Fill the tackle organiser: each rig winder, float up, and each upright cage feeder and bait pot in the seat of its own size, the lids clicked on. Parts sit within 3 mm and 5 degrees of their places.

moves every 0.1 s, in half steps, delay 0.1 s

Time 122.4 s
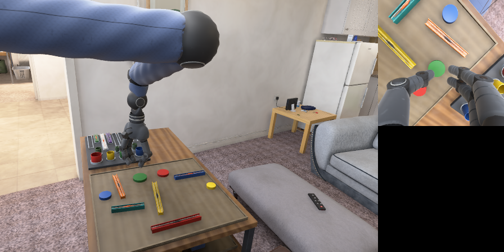C520 R450628482496600499414497551030t500473677i515526678m485526679e497502396

R551496406499524498500
R551498406498526496500
R551498406499526498500
R552498408499524498500e502498392
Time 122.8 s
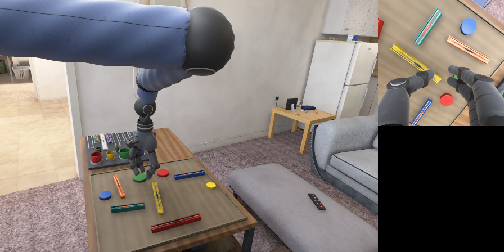C520 R462628462498600499425499566030t500473677i515526678m485526679e501502373

R553498405499524498500e497494394
R554500407499526498500
R551504406499526498500
R550508407499524498500
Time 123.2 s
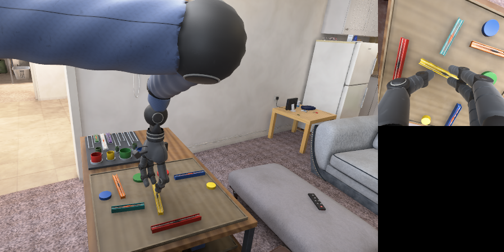C520 R474628442498600500438499579030t500473677i515526678m485526679e501501349

R551510409499524498500
R551514410499524498500
R542520422499522498500
R533524439499518498500
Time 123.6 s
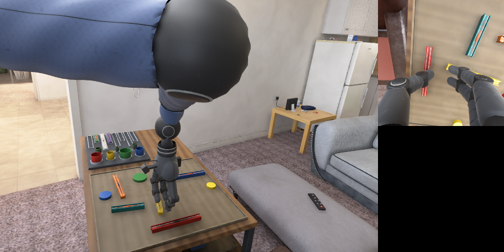C520 R486632423499600500453500588030t500473677i515526678m485526679e497502327

R522526461501512497500
R511526478499508498500
R501518493
R497508499
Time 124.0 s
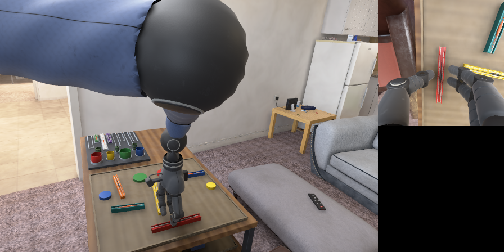C520 R490638415499600500461500592030t500473677i515526678m485526679e495503319

R496502497
hold
hold
hold
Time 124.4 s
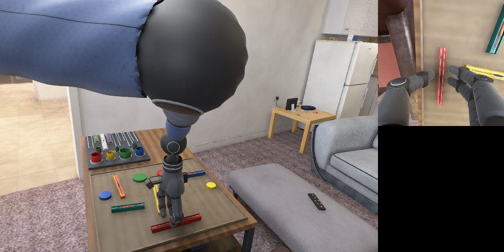C520 R490639415500600499461500592030t500473677i515526678m485526679e495504319

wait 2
R498498501
R497498504e503494501
Re503492505
hold
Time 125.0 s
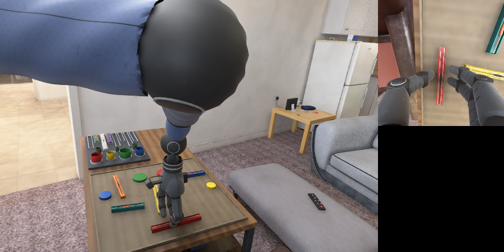C520 R490639415500600500461500592030t500473677i515526678m485526679e495503320

R497496499
hold
R497500499
R495506498
R493512499t500506500i500494500m500493500
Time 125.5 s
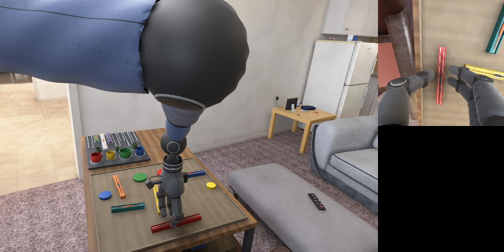C520 R490639415500600499461500592030t500473677i515526678m485526679e495503321

R496518500
R497516499t500506500i500494500m500493500
R497508499t500506499i500494499m500493499
R496502500502500499500t500506500i500494500m500493500
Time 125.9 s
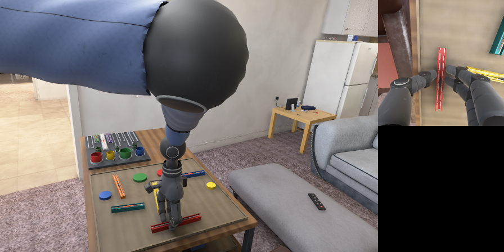C520 R490643415500600499461501592017t500479677i515520678m485519679e496504322

Rt500501500i500495500m500498499
R497498499t500503499i500499500m500497499
Rt500506497i500497498m500495497
Rt500509496i500495497m500493497
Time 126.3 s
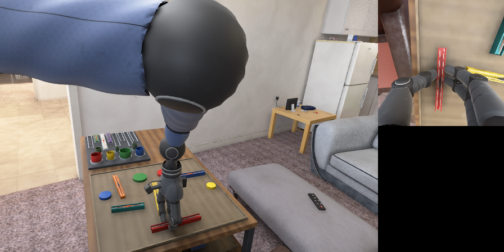C520 R490644416500600500461500592015t500480677i515517679m485517679e496504322

hold
hold
R496482500500498500500
R495466503500496500500
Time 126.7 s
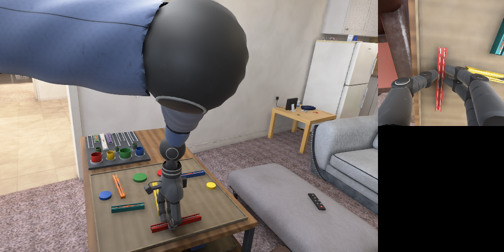C520 R490644416500600500461500592013t500481676i515517678m485517678e496504322

R488452520500490500500
R478448539500484500500
R464452563498478501500
R454460582498474501500
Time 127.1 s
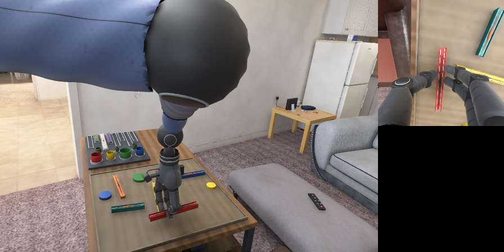C520 R486634421500600500453500588013t500481676i515517678m485517678e496502323

R450470593498474501500e522494599
R447478595499474503500e519494606
R445484596499472503500e515496608
R445488596501472502500e510502606
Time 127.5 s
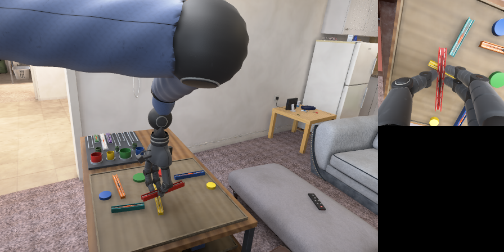C520 R476629441498600499436500577013t500481676i515517678m485517678e500501343

R445492596501474502500e506502611
R447494595501474502500e501502606
R446494598501474502500e497502604
R447496595501474502500e492500607
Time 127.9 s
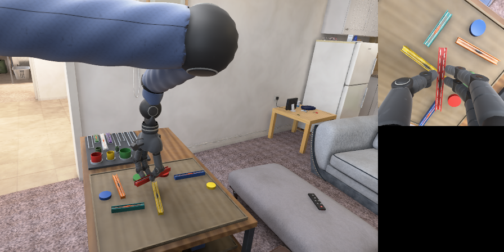C520 R465628461497600499422499563013t500481676i515517678m485517678e502501367

R445496596501472502500
R447496595501472502500
R444496594501474502500
R445498596503474501500
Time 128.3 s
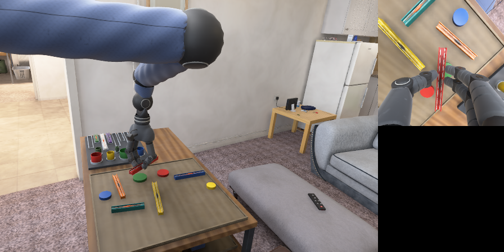C520 R454628482496600498411498546013t500481676i515517678m485517678e499501391

R448496597503474501500e470502600
R447496595501474502500e466498601
R444496599503472501500e461500603
R445498596503472501500e458506598
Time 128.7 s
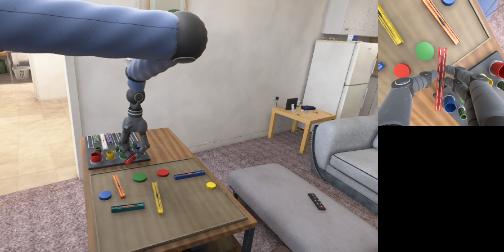C520 R442628503495600497404496528013t500481676i515517678m485517678e492501413

R447494595504474503500e456502595
R444500594502474504500
R447498595503474501500
R447498595503472501500
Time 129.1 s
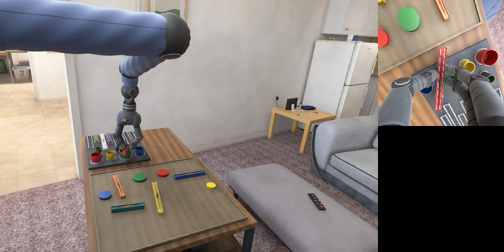C520 R431628523494600497401494508013t500481676i515517678m485517678e482501434

R446498598503472501500
R447498595503474501500e433504586
R447500595504474503500e429498587
R445504596504474503500e422502583
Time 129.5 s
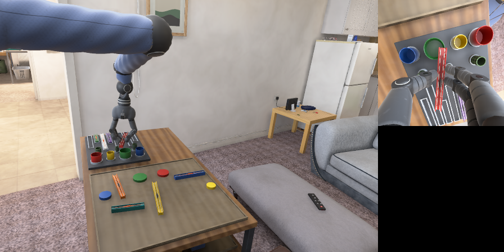C520 R420628544493600496401493488013t500481676i515517678m485517678e468502453

R447508595503474501500e416512580
R448512592504474500500e415520578
R454518579504476500500e420518566
R462522564503482501500
